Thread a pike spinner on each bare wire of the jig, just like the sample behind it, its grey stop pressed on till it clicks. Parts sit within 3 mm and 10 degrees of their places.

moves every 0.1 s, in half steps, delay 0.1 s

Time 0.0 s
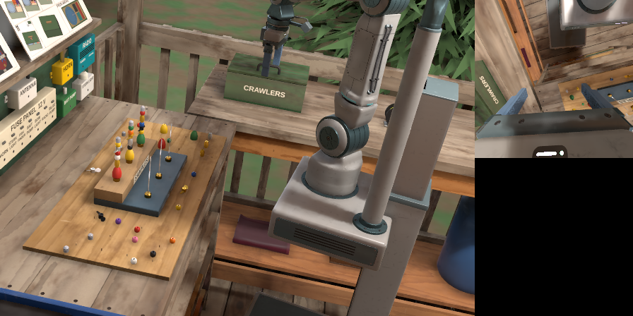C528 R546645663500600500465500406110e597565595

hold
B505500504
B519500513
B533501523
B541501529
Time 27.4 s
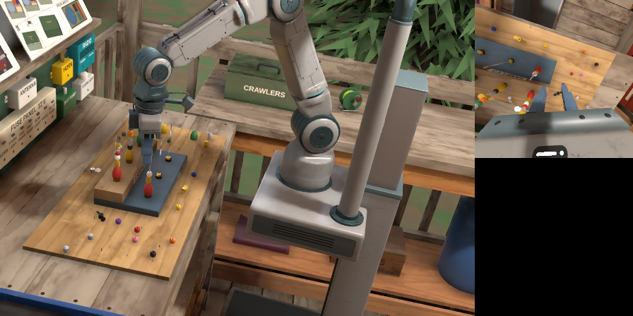C528 R467670545500600501523501403030e533575590

R496578443498472501500
R499584451498472501500e448540474
R499584462498474501500e450542478
R499582479500476500500
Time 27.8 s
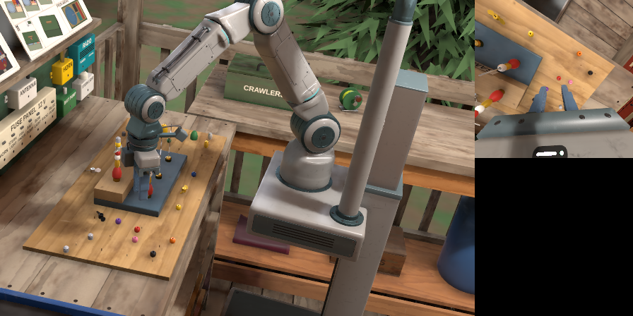C528 R466687533500600500543500410030e521584584

R501566490500480500500
R501544497498486501500
R500524500498492501500
hold
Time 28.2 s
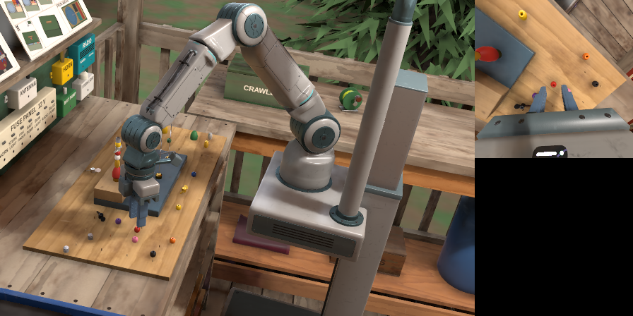C528 R466702529500600500556500417030e514590581

hold
R501500502
R501500502
R500506500
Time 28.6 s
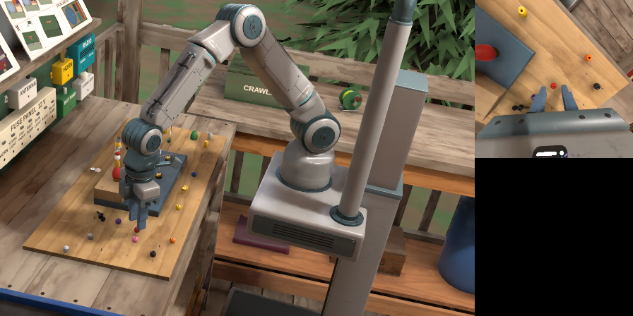C528 R466703529500600500558500418030e514591581

R500516500
R500522500
R500520500
R500514500
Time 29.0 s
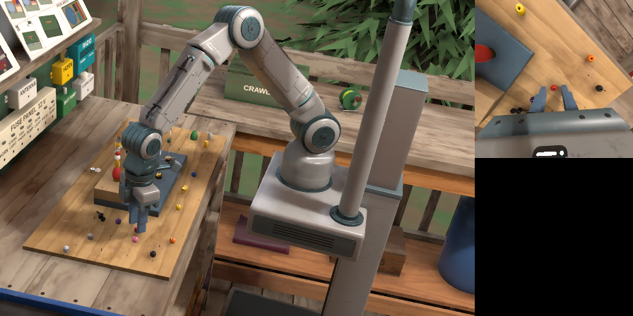C528 R466706529500600500557500418030e512592580

R499508503
R499504503
hold
R500500500500500500470
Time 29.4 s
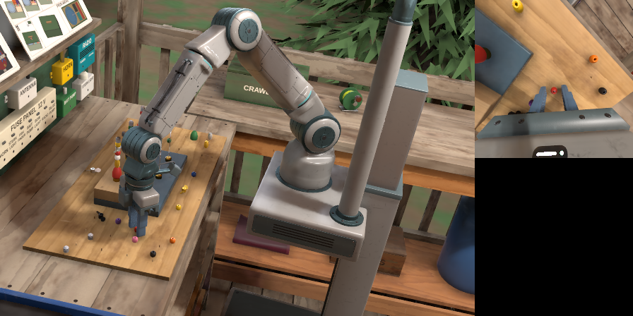C528 R466708530500600500557500418030e512593579

hold
hold
R500500500
hold
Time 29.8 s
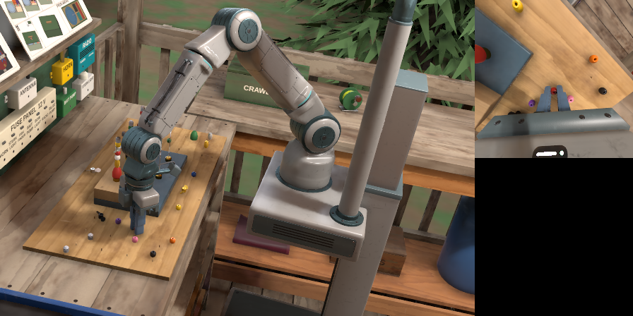C528 R466708530500600500557500418012e512593579

hold
R500484504500504500500
R501464509500510500500
R502438525500518500500
R504420543500526500500
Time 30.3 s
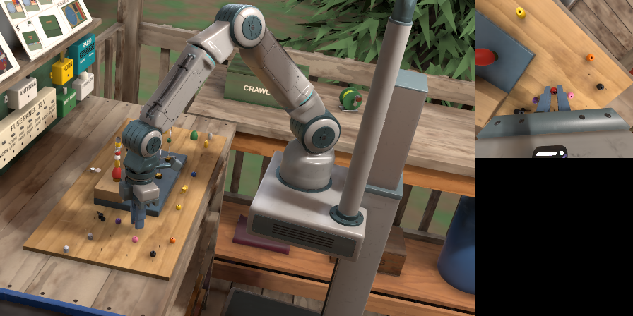C528 R466703531500600500553500415012e513591580

R505410556502530499500
R503410564502532499500
R504414569502532499500
R505418575500530500500
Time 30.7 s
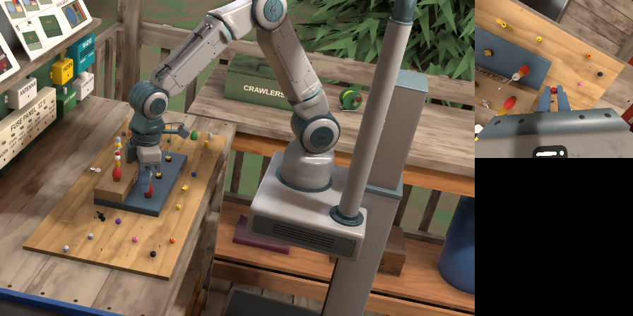C528 R467684544500600500532500405012e525580588

R505430575500528500500
R505448571502526499500
R503478548502520499500
R501504528500512500500
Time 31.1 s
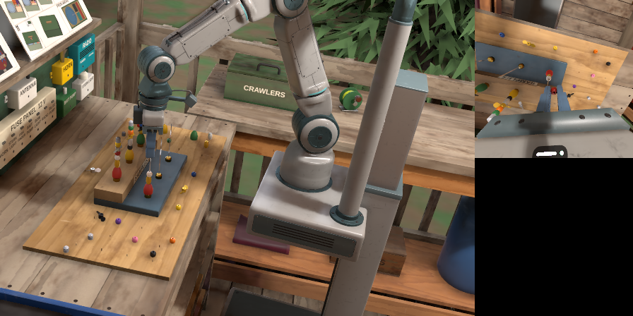C528 R468670559500600500512500401012e538573595

R500510512
hold
hold
hold
R500506500
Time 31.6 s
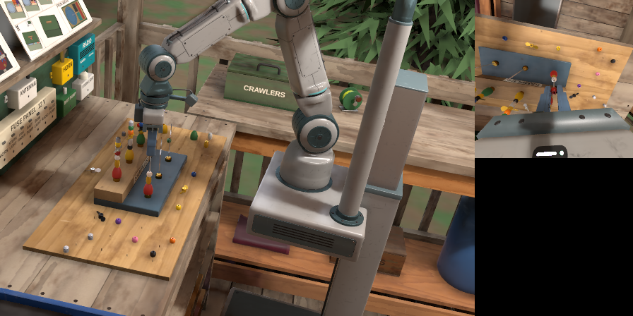C528 R468672561500600500509500400012e539572596

R500510500
R500512500
R500512500
R500516500
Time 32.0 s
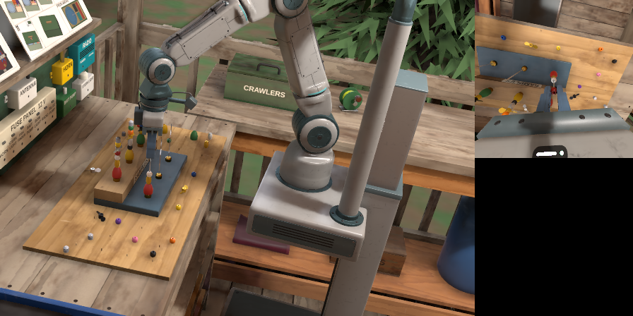C528 R468674561500600500509500400012e538573596

R500524500
R500536500
R501544502
R499536503
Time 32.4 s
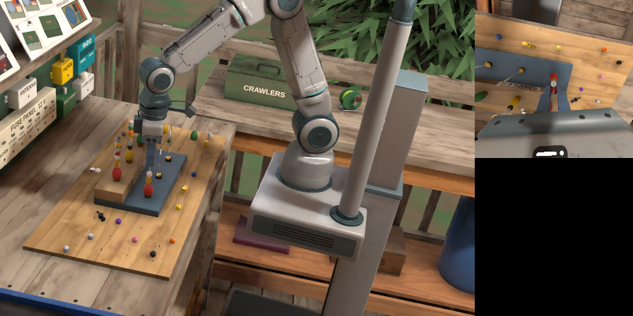C528 R468680561500600500509500400012e535574596

R500524500
R500512500
R500504500
hold
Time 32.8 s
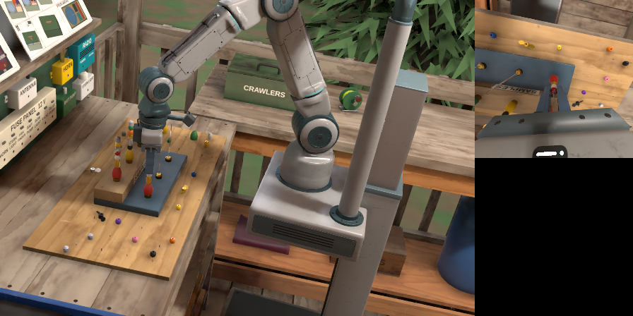C528 R468685561500600500509500400012e532576595

hold
R500500500500500500518
hold
hold
hold
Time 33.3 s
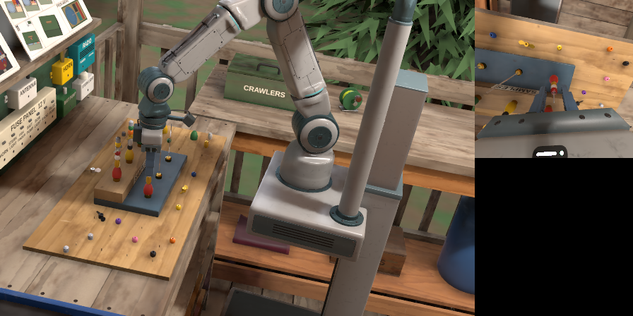C528 R468685561500600500509500400030e532576595

R500496500500504500500
R500490500500508500500
R500480500500516500500
R498468501500526500500
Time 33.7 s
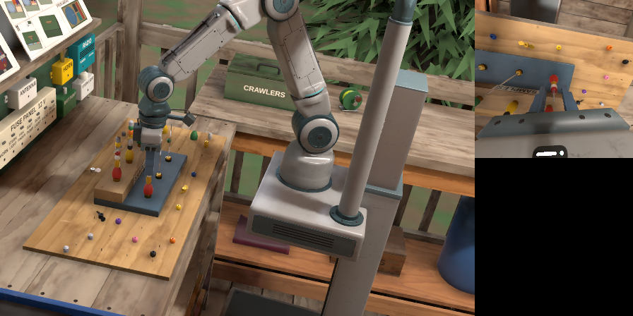C528 R468684561500600500506500400030e533575595

R499460503500534500500
R498458504500536500500
R495456503500538500500
R492456505500538500500
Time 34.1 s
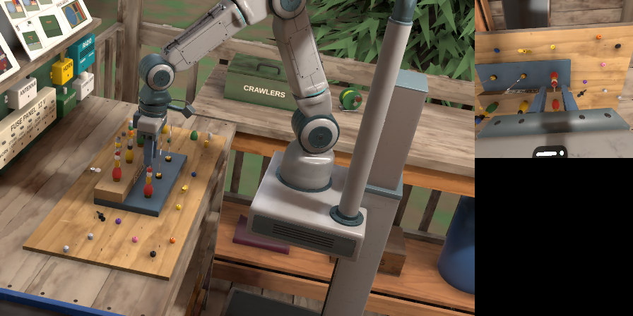C528 R468676562500600500483500402030e537573595

R490458506500538500500
R488458508500538500500
R484460513502538499500
R481464515501536497500
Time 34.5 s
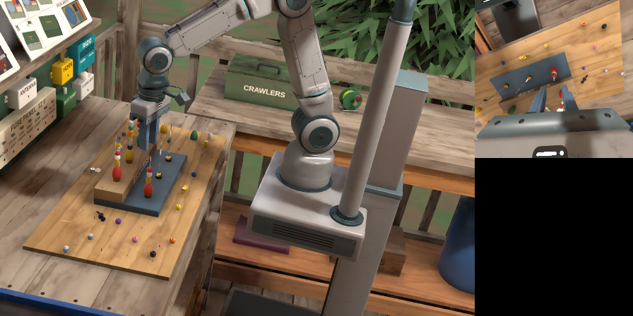C528 R466666563499600500455500411030e540572595

R478468517499536498500
R474472519500538500500
R469478522501538502500
R466486524500538500500
